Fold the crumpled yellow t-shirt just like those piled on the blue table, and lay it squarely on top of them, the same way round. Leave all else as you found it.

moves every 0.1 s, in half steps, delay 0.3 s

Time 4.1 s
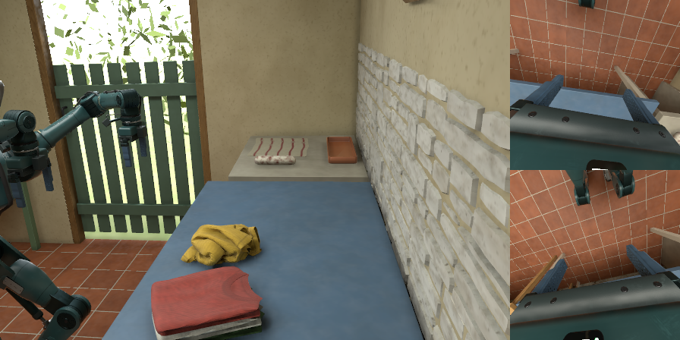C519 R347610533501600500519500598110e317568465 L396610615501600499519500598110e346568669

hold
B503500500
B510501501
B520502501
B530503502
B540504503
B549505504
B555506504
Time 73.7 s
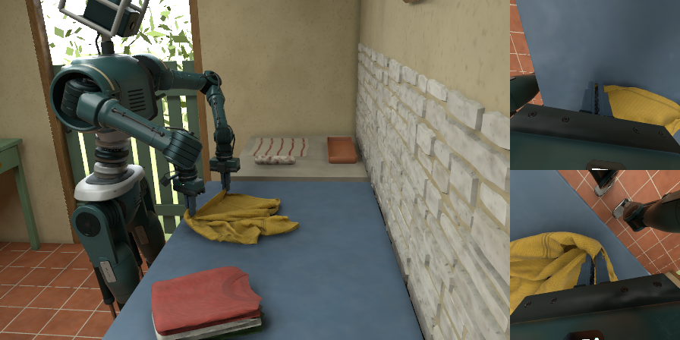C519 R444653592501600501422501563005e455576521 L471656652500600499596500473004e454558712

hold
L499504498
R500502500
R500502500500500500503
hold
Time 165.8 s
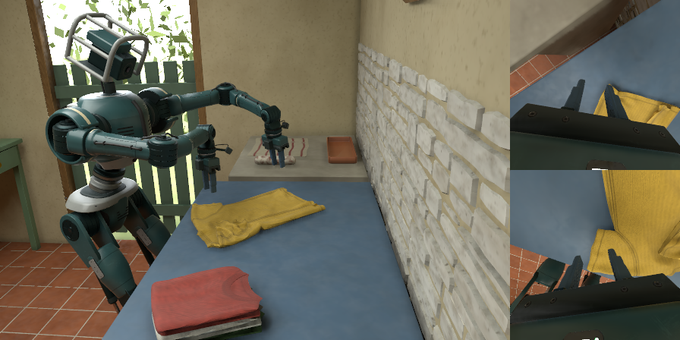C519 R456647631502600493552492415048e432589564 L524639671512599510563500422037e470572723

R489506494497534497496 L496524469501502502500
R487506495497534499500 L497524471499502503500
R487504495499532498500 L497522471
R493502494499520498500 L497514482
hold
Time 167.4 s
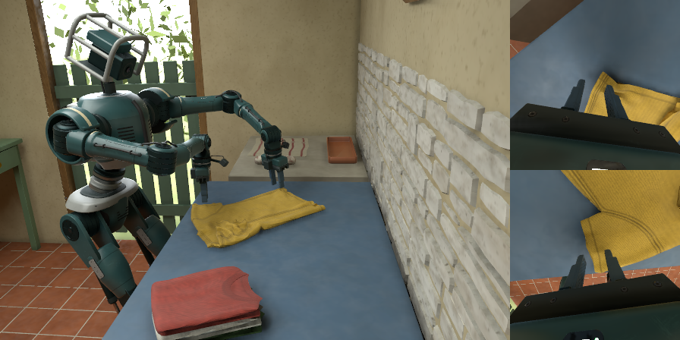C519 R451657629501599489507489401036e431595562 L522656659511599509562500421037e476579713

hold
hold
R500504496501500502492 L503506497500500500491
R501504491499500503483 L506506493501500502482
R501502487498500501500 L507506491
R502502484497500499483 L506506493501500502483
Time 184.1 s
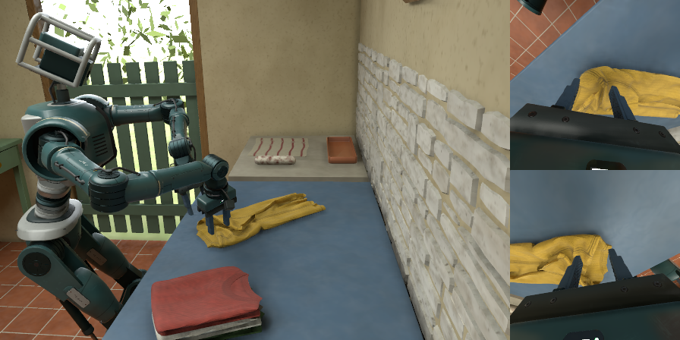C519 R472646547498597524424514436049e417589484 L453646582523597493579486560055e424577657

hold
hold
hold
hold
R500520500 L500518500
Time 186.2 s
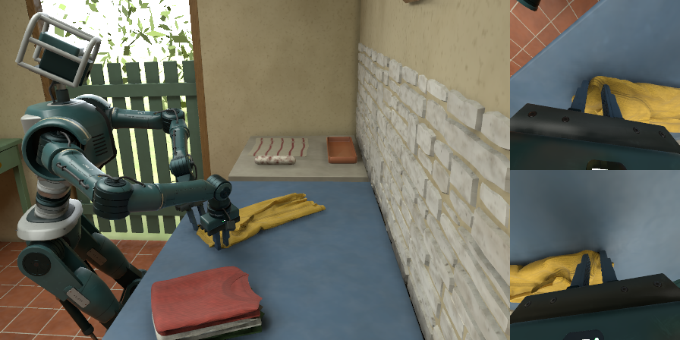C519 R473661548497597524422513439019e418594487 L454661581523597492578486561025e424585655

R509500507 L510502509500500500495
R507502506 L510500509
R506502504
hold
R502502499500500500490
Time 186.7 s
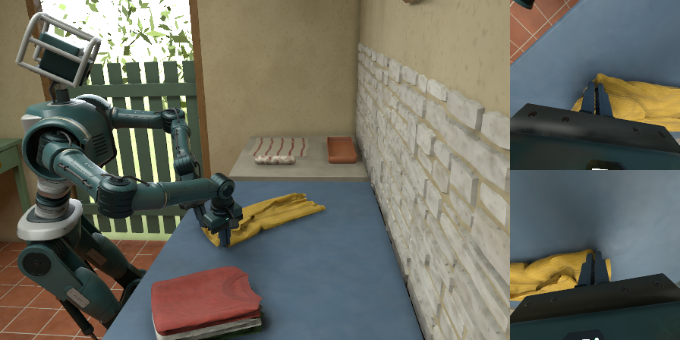C519 R476660550498597525422514439004e420594489 L457660584524597492578486561004e424585656

hold
R500502500
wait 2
R503480501 L503480503
R505456502 L506458504
R506442504 L506446504
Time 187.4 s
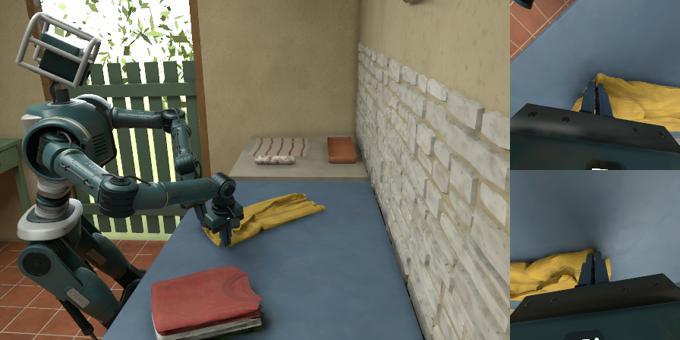C519 R476660550498597525422514439003e420594489 L457660584524597492578486561004e424585657

R507444506e507476501 L506446504
R512444508e511474506 L510448509
R515446511 L515448511
R517448515 L516450513e499466507
R519448514 L518450512e498468510
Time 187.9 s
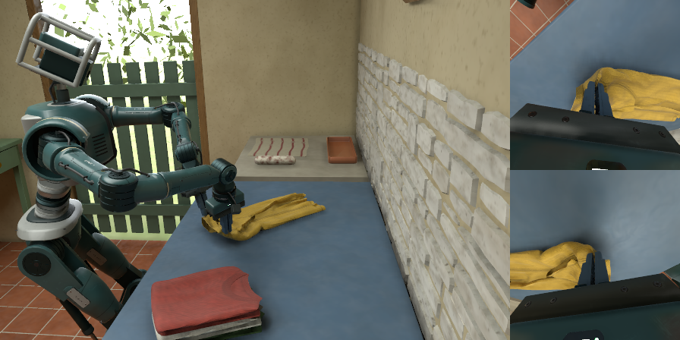C519 R478648551498597525422514439003e421590489 L459649585524597492578486561004e424580659

R522450517 L522454517
R526454520 L526456520
R526458521 L528458521
R529456523 L528458521
R534458525 L532460524
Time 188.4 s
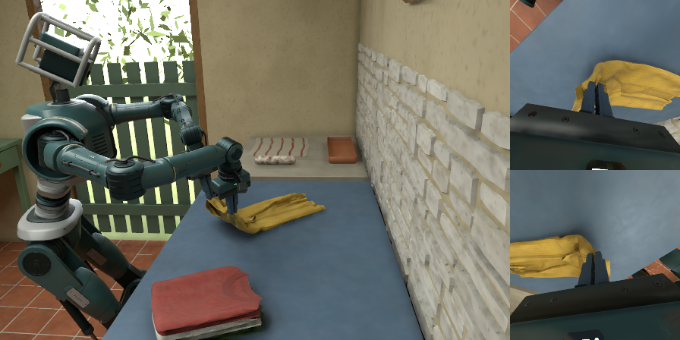C519 R483634555498597525422514439003e425585493 L464635589524597492578486561004e424573662

R538460529 L538462528
R542462532 L541464531
R540464529 L538466528
R525478518 L523480519502500499500
L509492505
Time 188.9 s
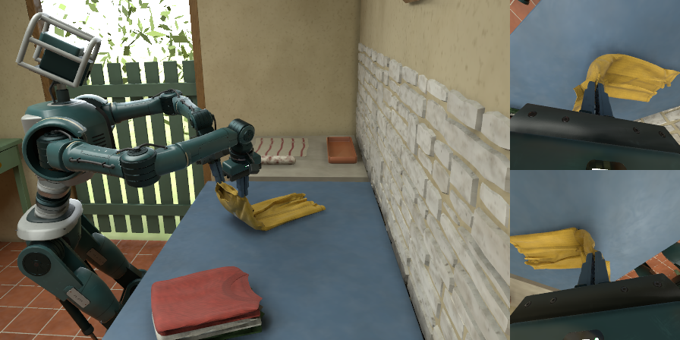C519 R492623562498597525422514439003e432580503 L473625595523597492578486561004e423569665

hold
hold
R500500500
hold
hold
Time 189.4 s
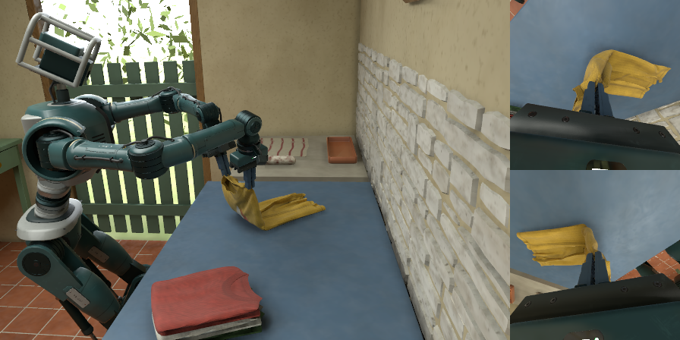C519 R496619565498597525422514439003e435578510 L477621598524597492578486561004e423567665

B504502500
B514508500
B527515500
L504504505 B539521500
B548525500
B552527500
B552527500
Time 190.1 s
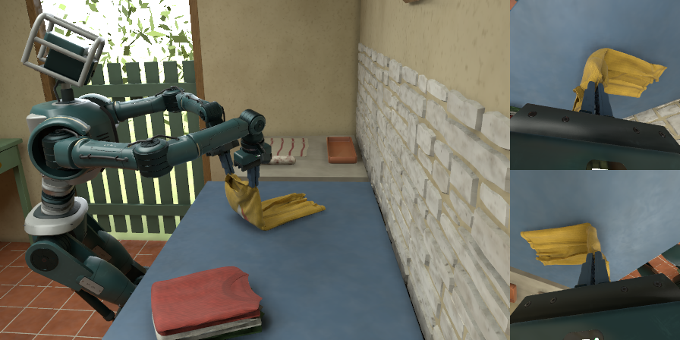C519 R501619568498597525422514439003e440578514 L481620602524597493578485561004e428567669

B548525500
B539521500
B528515500
L497498497500500500500 B514508500
hold
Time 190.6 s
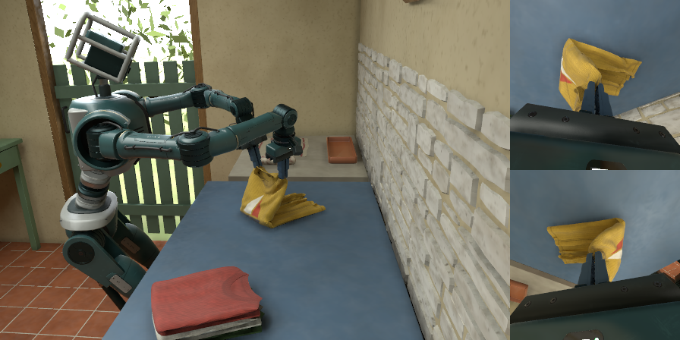C519 R525619587498597524422514439003e464578531 L506621620524597492578486561004e451567687

hold
hold
hold
hold
hold
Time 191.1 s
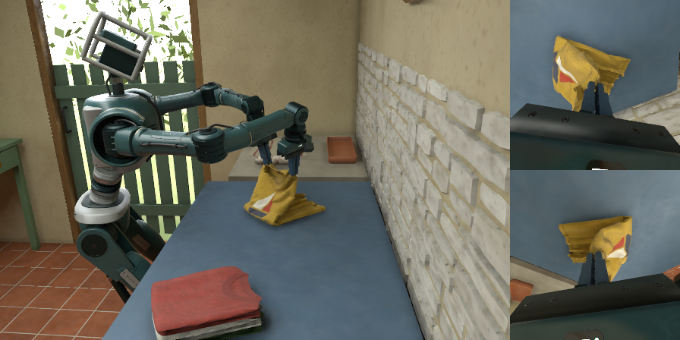C519 R532619592498597524422514439003e471578537 L512621625523597492578486561004e458567692

hold
hold
R512510508500502496500 L509510507501502497500
R522522517503504492500 L516520513501504497500
R528528521502504490500 L522526517500504496500
R528526521502504490500 L522526517502504495500
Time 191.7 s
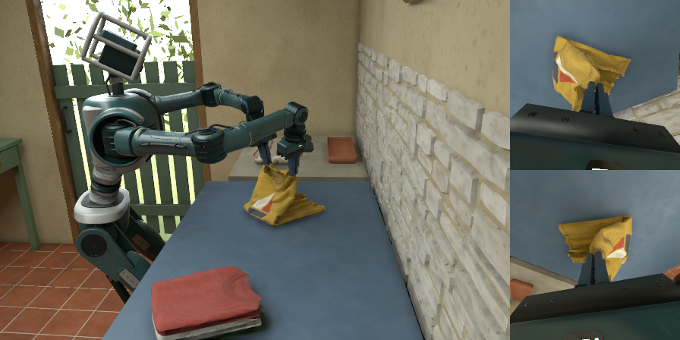C519 R532619592498597524422514439003e471578537 L512621625524597492578486561004e458567692

R526528521502506490500 L523528519502504495500
R526534521504506490500 L526532520502504495500
R528536521504504488500 L526534520500504496500
R527536519502504490500 L526534520500504496500
R524536516502506490500 L522536517502504495500
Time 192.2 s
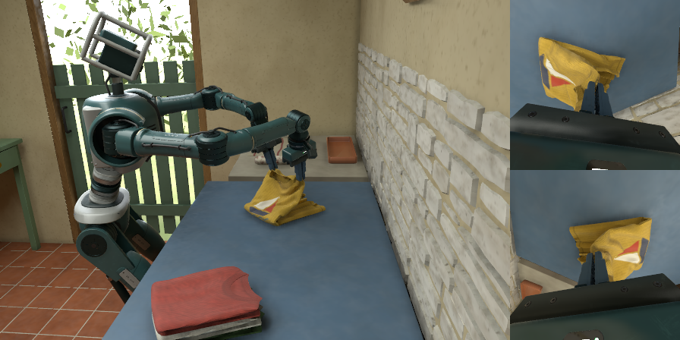C519 R538626596506596526421521443003e473581540 L518627629527596493580482558004e459571693

R520538516502506490500 L519538514502504495500
R519540514504506488500 L516536513502504495500
R516536513504504490500 L516534513502504495500
R510524509 L512522508
hold
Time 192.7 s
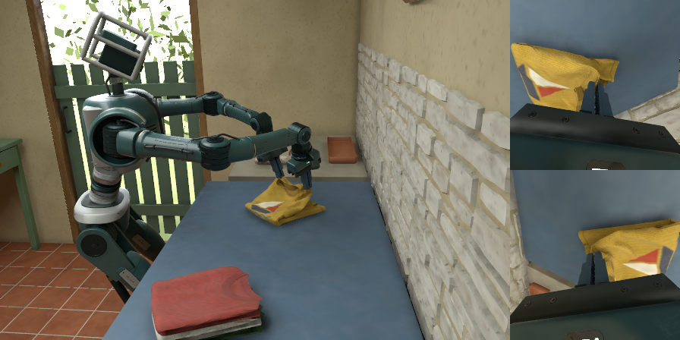C519 R545636601516595528421529447003e473586544 L524637633531595493581478554004e459577694

hold
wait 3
L497498499
R497498499
hold
R500500500
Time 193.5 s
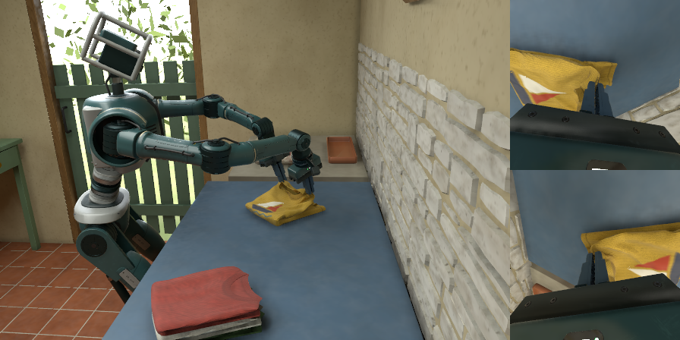C519 R547641603521593530421534449003e473589545 L526641635533594493581475553004e459580694

hold
hold
R503520503 L503518503e502504495
R509538507 L509536507e501512493
R513548510 L512546508
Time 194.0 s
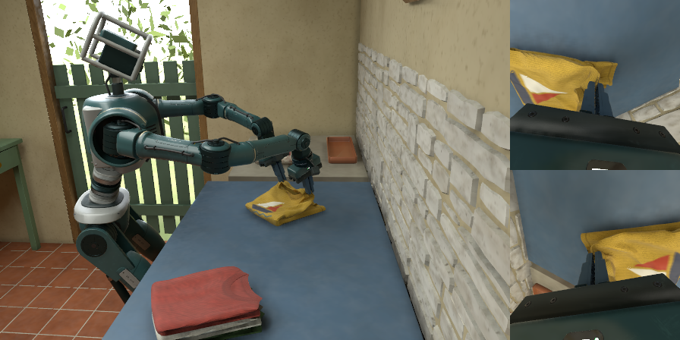C519 R547641603521593530421534449003e473588545 L526641635533594493581475553004e459579695

R514546507499502498500 L513546510
R512546508 L510544509
R512542508 L509540507
R507528506 L506526504
hold
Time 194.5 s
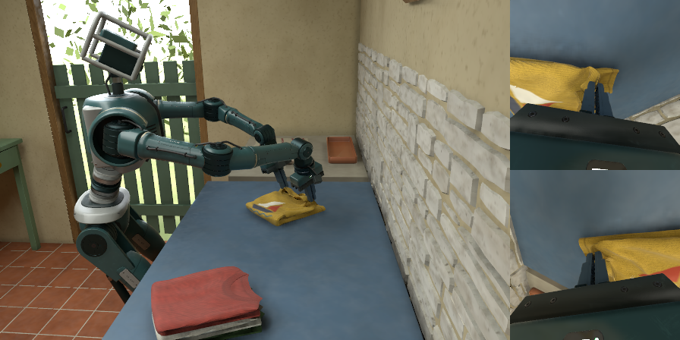C519 R549650605521593529421534449003e474592549 L528650637533594493581475553004e459583693

hold
hold
hold
R503498503500500500510 L503498503500500500506
R508498503500500500516 L507498506500500500515
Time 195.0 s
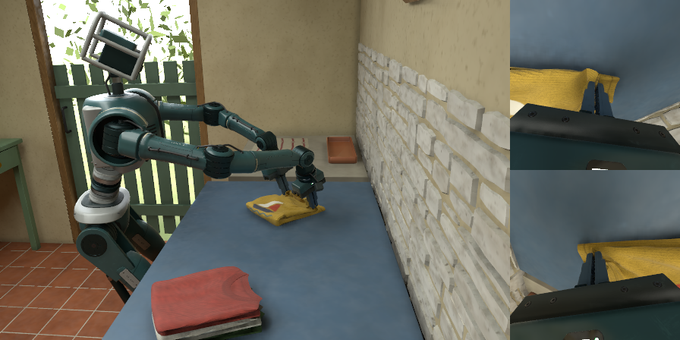C519 R551655606522593529421534449003e474595553 L529655638533594493581475553004e459587692

R509496505 L509498507
R509496507500500500512 L509498505500500500510
R509496507 L509498505
R509496505500500500505 L509498505500500500504
R509496507 L509498505
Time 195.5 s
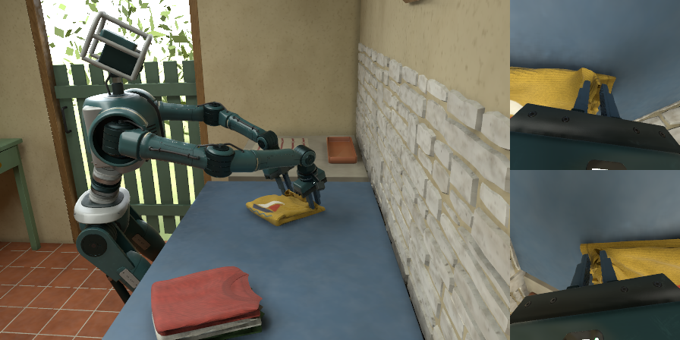C519 R552655606521593529421534449019e475595555 L531655639533594493581475553019e459587692

R509498507500500500504 L511498506500500500504
R509498507 L512498508
R509498507500500500504 L512498508500500500504
R509496507 L510498509
R509492505 L509494507
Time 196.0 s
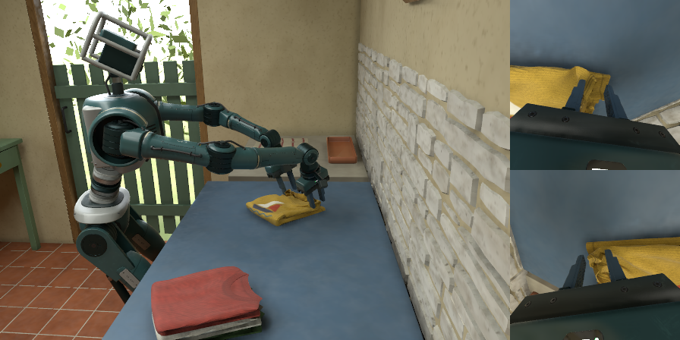C519 R555654608521593529421534449036e475594560 L534654640533594493581475553036e459587691

R508472503 L509472505
R505452502 L508450503
R503440501 L506438504
R503442501 L504440505e502466506
R501464502 L503462503e503476501
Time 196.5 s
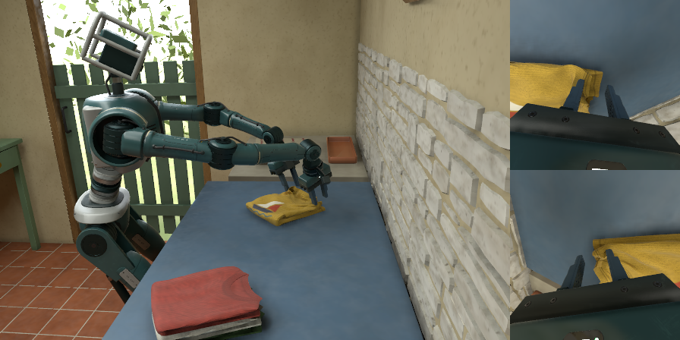C519 R557650610521593529421534449040e476592565 L536650642533594493581475553040e459587690

R500488500 L501488502e500490500
hold
R500502500
hold
hold
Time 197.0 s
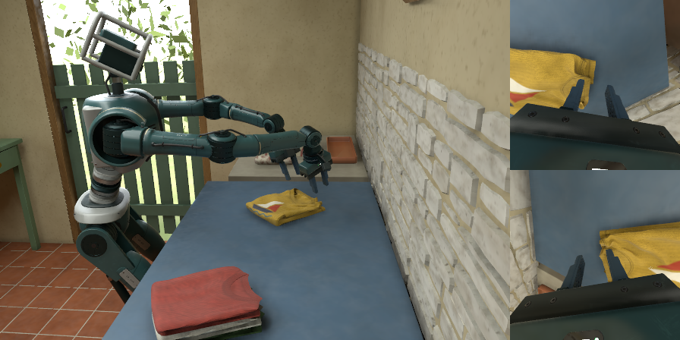C519 R557640610521593529421534449040e477587563 L537640643533594493581476553040e459580691

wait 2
R497496499498486494500 L497494499504514500500
R496490495495472489500 L495490498510530498503
R496488491494466485500 L492488497512536497500
R495488493494466485503 L490488498512534497500
R495490493495466487500 L490488498512534497500
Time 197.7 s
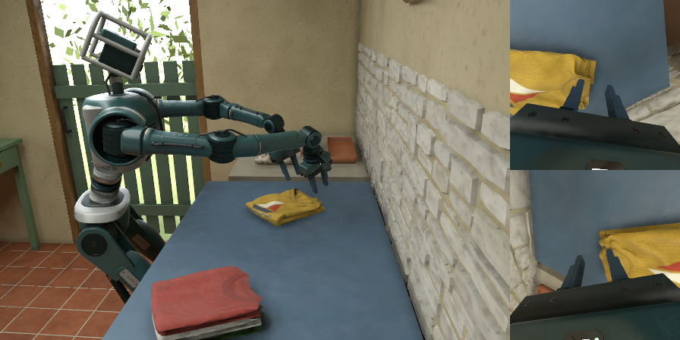C519 R557640610522593529423535446040e477587563 L537640643532594493583475550040e459580691

R495490493495466487500 L492488497514536496504
R495488493495468487500 L492490497514536496500
R495488493495466487500 L492490497512534497500
R495488493495466487500 L491490499512534497500
R496490495495466487500 L493488499512534497500e498482505
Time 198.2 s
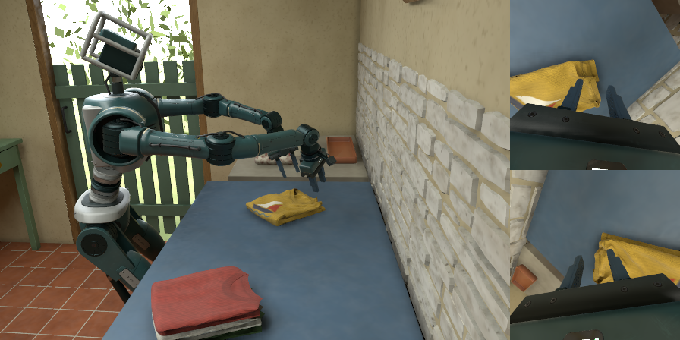C519 R556637608524592531449539424043e476586556 L534637642533594493593469517044e459578693

R495490493494468485503 L492488497512534497500e498484505
R493490494494468485500 L492488497512534497503e497492508
R495488493495466487500 L490488498512536497500e499490507
R495490493495466487500 L492490497512534497500
R495490493495466487500 L492490497512534497500
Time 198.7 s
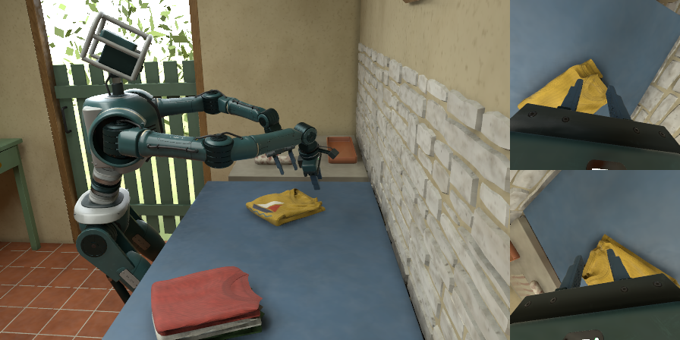C519 R554634606525591534480539410046e475586550 L532634641534594494593466483044e458575695

R493490494495466487500 L490490498512534497500
R494488496495468487500 L493488499511536495500
R493488494495468487503 L492488497512536497500
R495488493495466487500 L492488497512534497503
R495490493494466485500 L491488495512534497500
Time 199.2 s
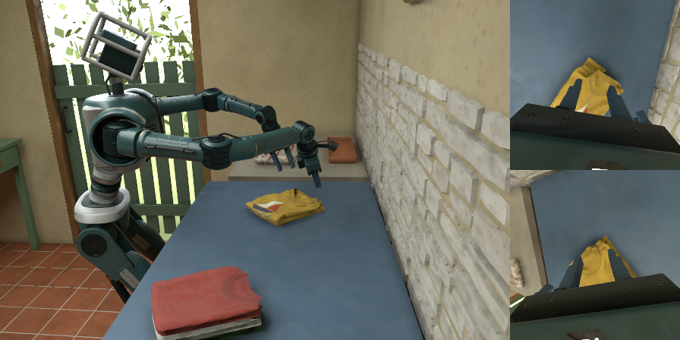C519 R553631605526589536510535407046e474586546 L530631640534594493583467454047e458573697

R493490494494468485500 L492490497512534497500
R493490494495470487500 L493490499512532497500
R497494497497480493500 L496494500507520497500
hold
L500500500
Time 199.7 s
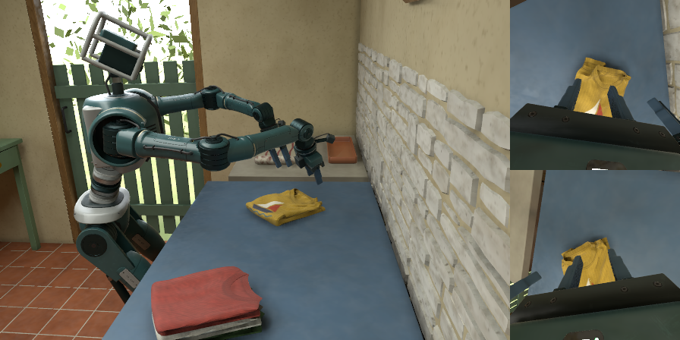C519 R551628603526588539545525414049e473585542 L528628640535594493560472425050e458571698

R500500500
hold
hold
R500522500 L497522499500500500503
R500544500500500500503 L495546498e502518499
R499556498 L494556496e503522497
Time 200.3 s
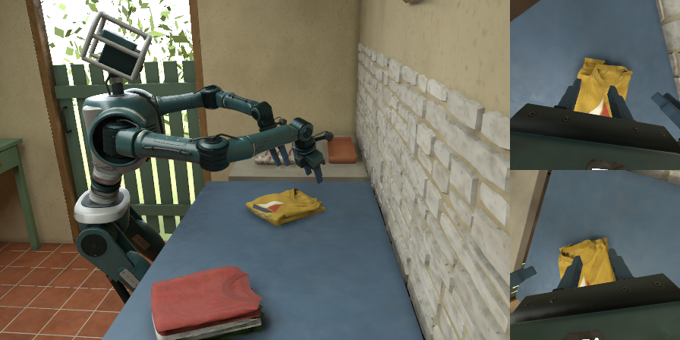C519 R551627603525588540553522418049e473585542 L527627639535593493553474419050e457571699

R499554498 L494554496e503524497
R497554499 L492554497e503524497
R498554501 L495554498500500500503e501524497
R498554501 L495554498e500526496
R500550500 L495550498
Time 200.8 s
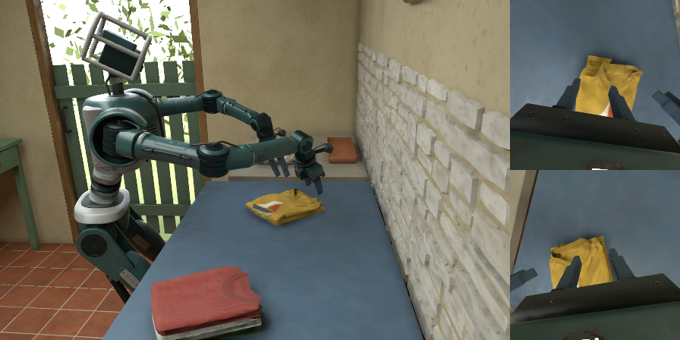C519 R551639602525588541553523418052e472590542 L526639639535593493553474419053e458575698

R500530500 L497530499
hold
L500500500
hold
R500502500 L500502500
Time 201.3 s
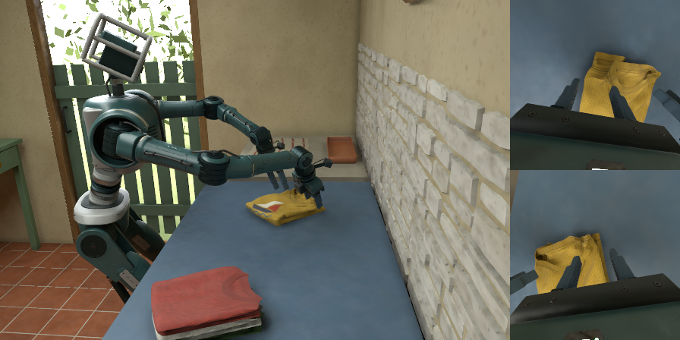C519 R551650603525588540553523418052e472596543 L525650638535593493553474419056e458581697

R500516500 L500516500
R500534500 L500532500
R500542500 L500542500
R500538500500500500496 L500538500500500500494
R499524503 L501524497
R496510506500500500492 L502510495500500500490
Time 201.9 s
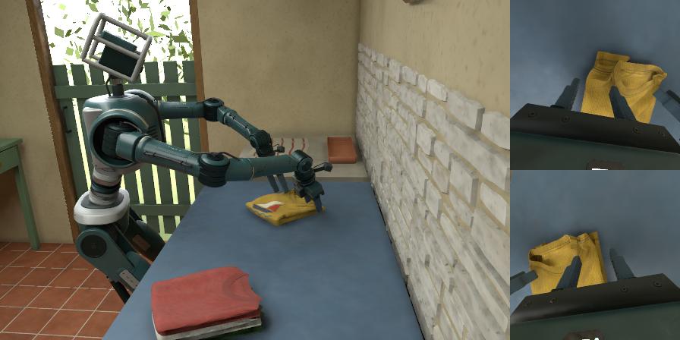C519 R551654603525588540553522418052e471598544 L525654638535593493553474419056e458583697

R494506507 L504506494
R496504506500500500494 L504504494498500501493
R497504508 L506506493
R497504508501500502494 L506506493500500500490
R497504508 L508506492500500500490
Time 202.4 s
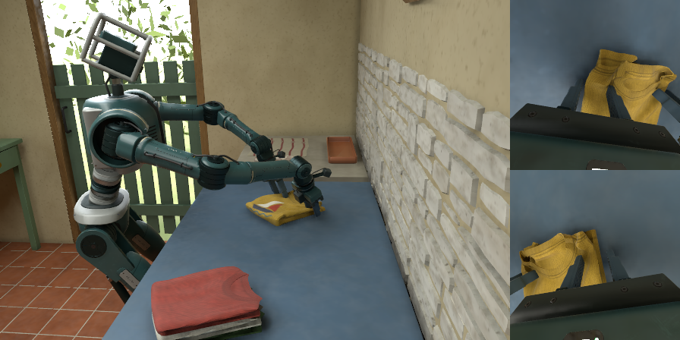C519 R550659603525588540553522418038e471600545 L525659638535593493553474419040e458587695

R496504506500500500490 L506504493500500500494
R494504507500500500490 L504504494
R497504503500500500495 L504506494499500498490
R497506503 L504506494
R498504505498500501492 L504506494501500502495
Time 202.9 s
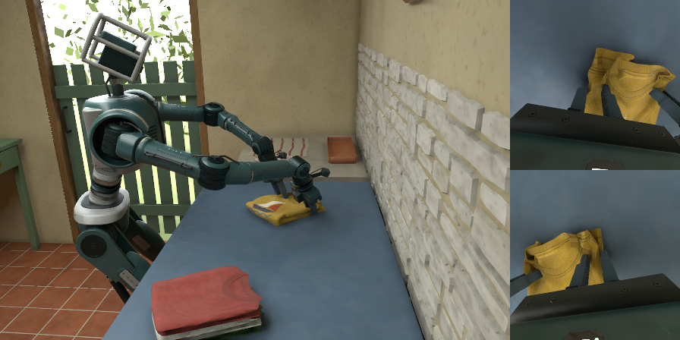C519 R549659605525588541553523418021e471600545 L526659636535594493553474419023e458588693

R498504505 L504504494
R497506503498500501497 L504504494501500502495
R495504504 L504504494
R497506503 L504504494
hold
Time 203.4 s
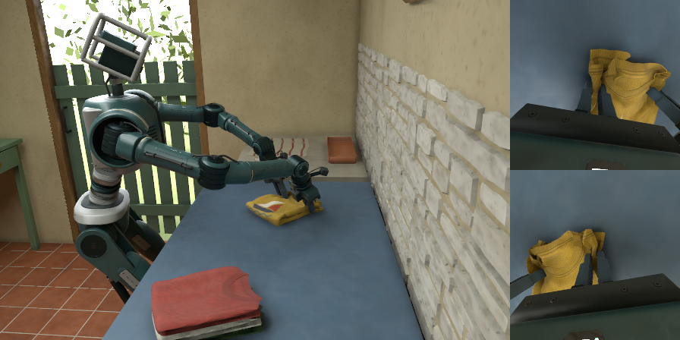C519 R548659607525588540553523418010e471600545 L527659634535593493553474419012e459588691

R498506501
R498504501500500500496 L500504500500500500496
hold
hold
hold
